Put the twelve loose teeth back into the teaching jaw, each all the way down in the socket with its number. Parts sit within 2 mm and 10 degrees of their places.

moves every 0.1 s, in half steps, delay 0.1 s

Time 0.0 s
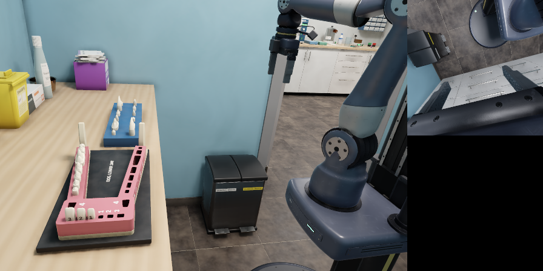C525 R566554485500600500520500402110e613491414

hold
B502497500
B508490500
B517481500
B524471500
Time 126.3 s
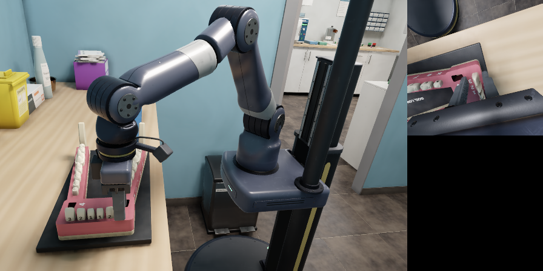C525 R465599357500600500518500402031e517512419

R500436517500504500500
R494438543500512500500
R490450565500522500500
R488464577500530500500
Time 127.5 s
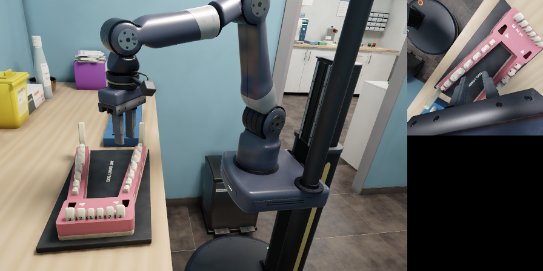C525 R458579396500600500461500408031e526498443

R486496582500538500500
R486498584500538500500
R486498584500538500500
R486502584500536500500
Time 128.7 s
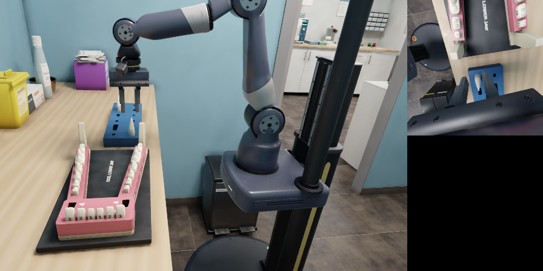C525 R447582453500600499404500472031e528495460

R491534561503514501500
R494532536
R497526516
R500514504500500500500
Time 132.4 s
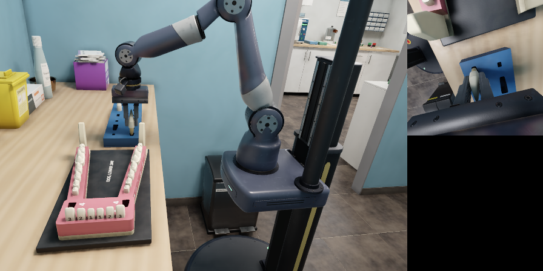C525 R445597464500600500402500482018e520498464

R497456433
R495464410
R493472400
R494478396
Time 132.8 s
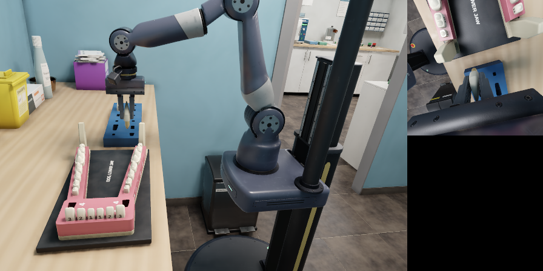C525 R445588453500600500402500482018e523497459

R495484393
R495486393
R495488393498500501500
R493490394
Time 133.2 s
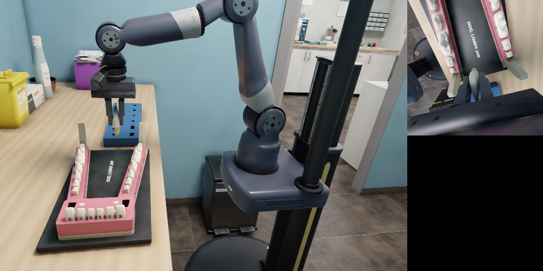C525 R443583426501600501402501482018e520499452

R495492393
R495494393
R494496391
R495498393
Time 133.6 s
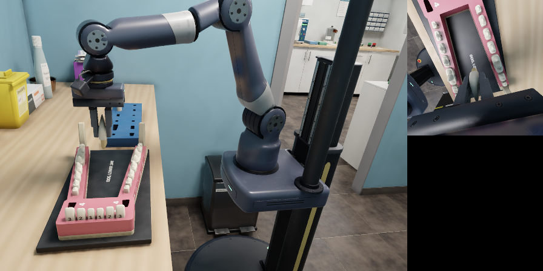C525 R441582402500600500402501482018e514503441

R494500396
R494504396
R494512398
R496518408
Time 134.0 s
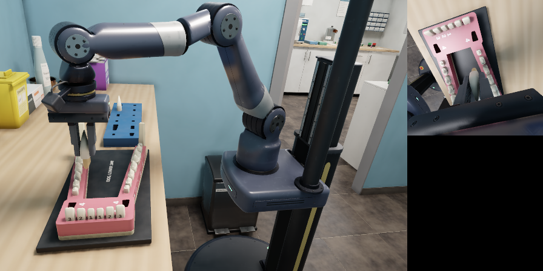C525 R440582378501600500402501482018e508513428

R497526433
R497532458
R499528481
R500522496
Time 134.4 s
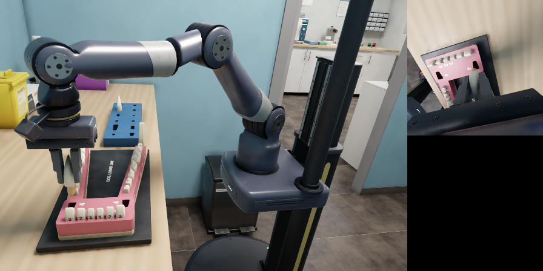C525 R439587363501600500402501482018e503523418

R501512504
hold
hold
hold
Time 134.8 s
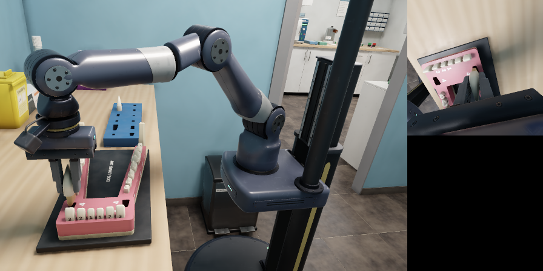C525 R439592361501600500402500482018e502524417

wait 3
R501496504
hold
hold
R501498504
hold
R501500504
R501504502
R501508502
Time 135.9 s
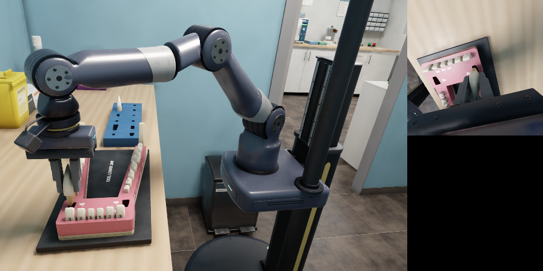C525 R439592362501600500402501482018e502524417

R501508502
R501508502
R501508502
R501508504
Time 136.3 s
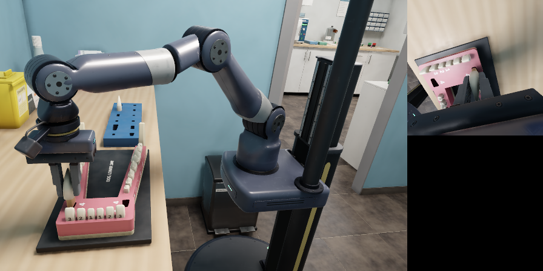C525 R439594362501600500402501482018e502524417

R503508503
R503506503
R501506502
R501508502
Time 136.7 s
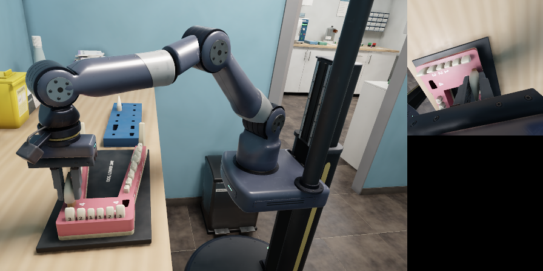C525 R439597362501600500402501482018e502524417

R501508502
R501508504
R501508504
R501508504
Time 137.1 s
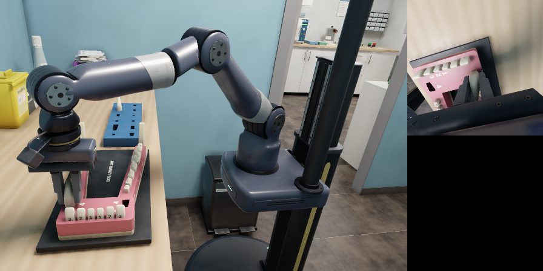C525 R439599362501600500402501482018e502525417

R503508501
R503506501
hold
R501498504
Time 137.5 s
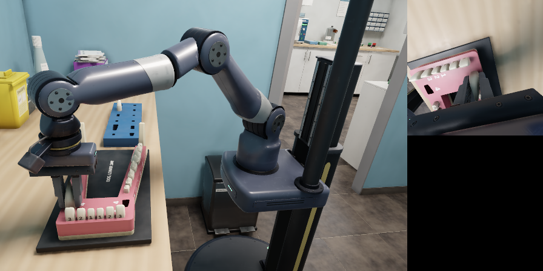C525 R439601362501600500402501482018e501525417

hold
hold
R501498504501500502512
hold
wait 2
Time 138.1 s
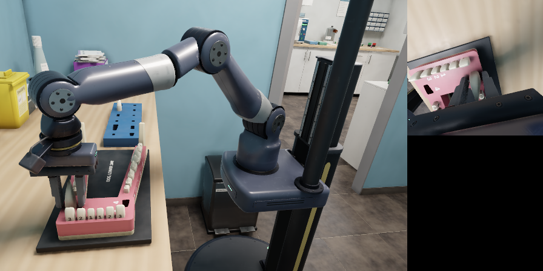C525 R439601362500600500402500482030e502525417

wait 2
R501484502
R501468502
R501446504
R502432506
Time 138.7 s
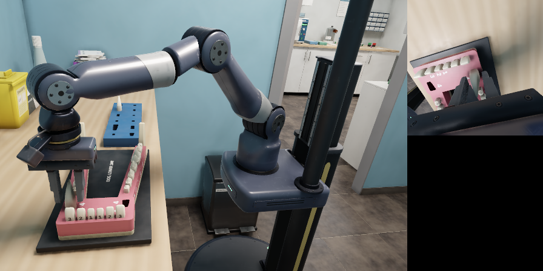C525 R439596362500600501402500482030e502525417

R501430515
R498440530
R496450559
R493462584
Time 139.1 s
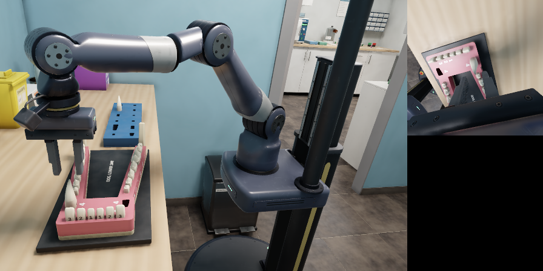C525 R438584365500600500402500482030e503521420

R490472600
R489480604
R489486604
R490490606
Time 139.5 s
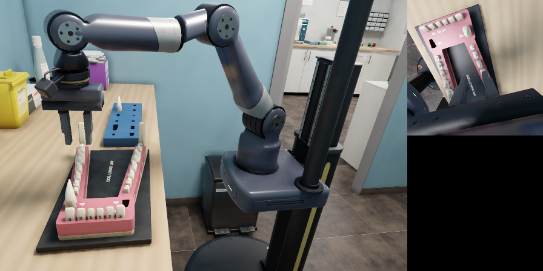C525 R435577388500600500402500482030e507512432

R490492606
R489492609
R489494604
R490498606
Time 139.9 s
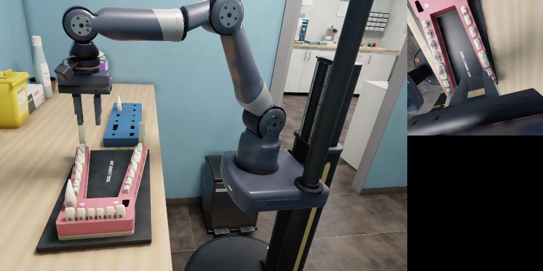C525 R433575411500600500402500482030e510505443

R488498607
R488498607
R490502606
R490502606
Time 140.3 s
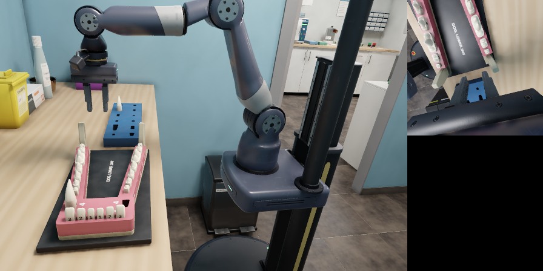C525 R430575431500600500402500482030e512503452

R488502607
R488502607
R488504607
R489504602
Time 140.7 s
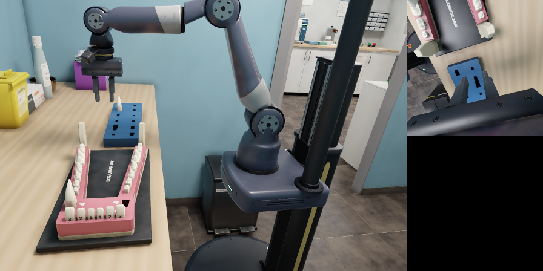C525 R427576457500600500402500482030e511502461

R489506604
R489508604
R488510607
R489510602
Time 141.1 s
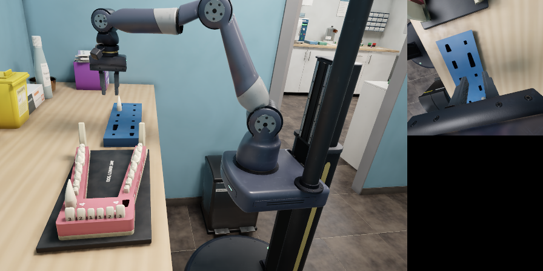C525 R424578481500600500402499482030e508504469

R489512602
R491514602
R491518602
R491522597
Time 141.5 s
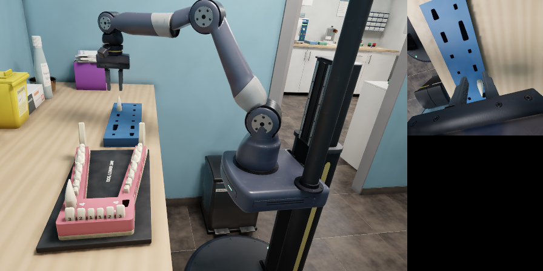C525 R422581501499600500402499482030e503509478

R490528583
R493530562502500499500
R498528535
R501524515
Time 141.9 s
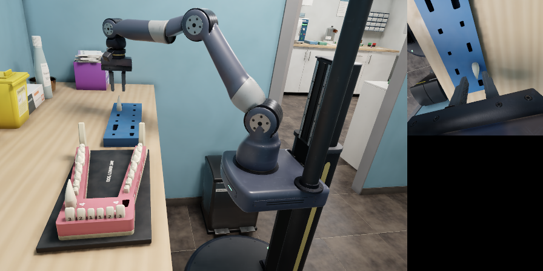C525 R419588520500600500402500482030e497516487

R501512502500500500500
hold
R502500499
hold
R502498499
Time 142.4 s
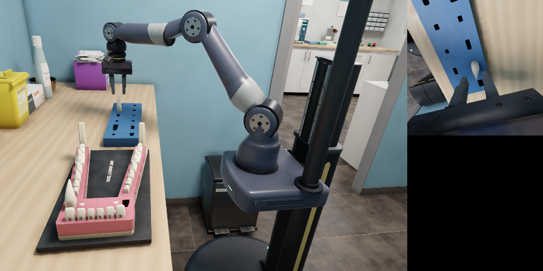C525 R419590521500600500402500482030e496517488

hold
R501498497
hold
R503498497
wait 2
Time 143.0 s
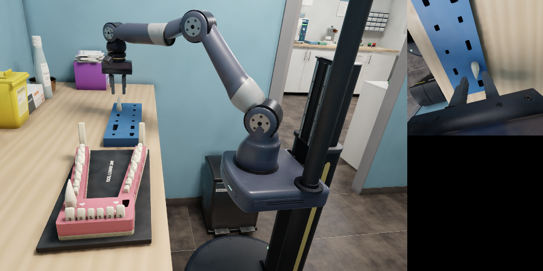C525 R419590520500600500402500482030e496517488

hold
R500510500
R499522498
R501534497
R502542499
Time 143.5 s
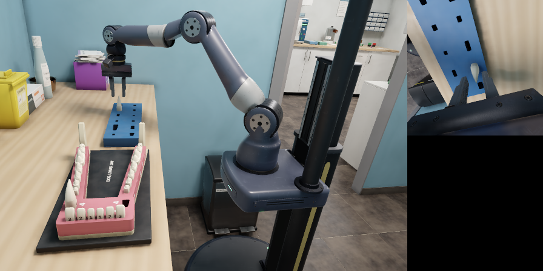C525 R419594520500600500402500482030e496517488

R501544502
R503540501
R502532499
R502522499
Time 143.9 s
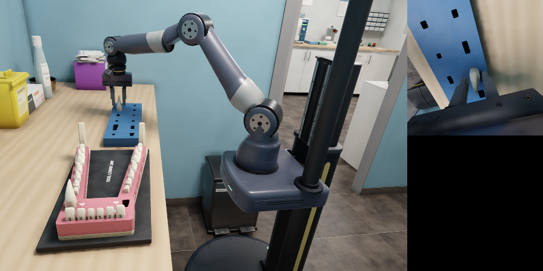C525 R419602520500600500402500482030e494519489

R502512499
R502506499
hold
hold
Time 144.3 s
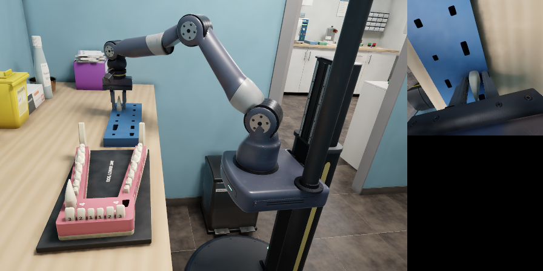C525 R419606520500600500402500482030e493520489

R502498499500500500470
hold
hold
hold
hold
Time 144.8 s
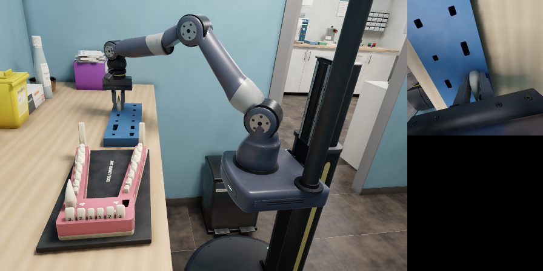C525 R419606520500600500402500482019e493520489

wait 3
R502484499
R502468499
R502454499
R503446497
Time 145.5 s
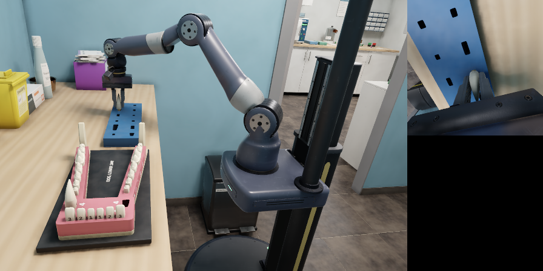C525 R419603520500600500402500482018e494519489

R508446482
R513450461
R523458434
R528466415
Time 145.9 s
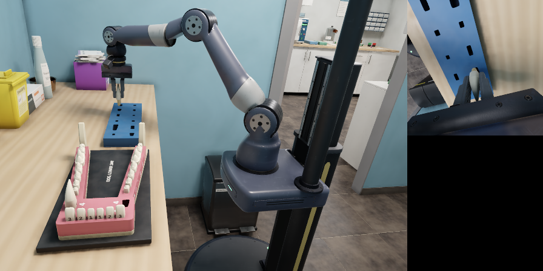C525 R420592516500600500402500482018e498515486

R530472402
R531478399
R533480398
R533482398
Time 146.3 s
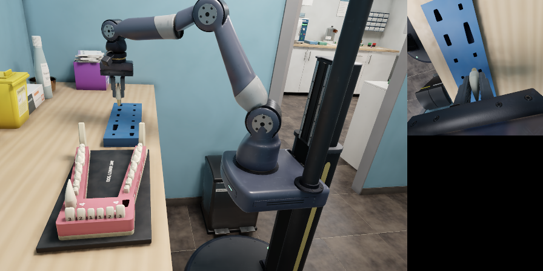C525 R426586495500600500402500482018e506506476

R533484398
R533486398
R532486396
R532488396
